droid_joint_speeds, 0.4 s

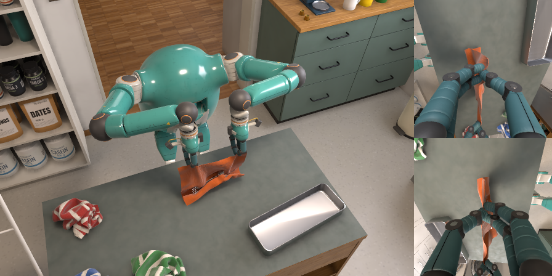R joints 128 56 -66 96 103 -103 -109, 507 -88 1049, 13 0 -99, -99 -1 -13, 0, tips 0 1 144, 12 9 145, -12 3 147. L joints 133 57 -74 96 -74 98 70, 509 91 1049, 13 0 -99, 99 1 13, 0, tips 0 2 145, 12 -5 147, -12 -9 145. Torso joints 383. Base. Camera 1274 -280 2101, -62 20 -76, 32 95 -1

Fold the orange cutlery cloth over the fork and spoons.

[0.00, 0.00, 0.00, 0.00, 0.00, 0.00, 0.00, 1.00, 0.000, 0.000, 0.000, 0.000, 0.000, 0.000, 0.000, 0.000, 0.000, 0.00, 0.00, 0.00, 0.00, 0.00, 0.00, 0.00, 1.00, 0.000, 0.000, 0.000, 0.000, 0.000, 0.000, 0.000, 0.000, 0.000, 0.000, 0.000, 0.000, 0.000]
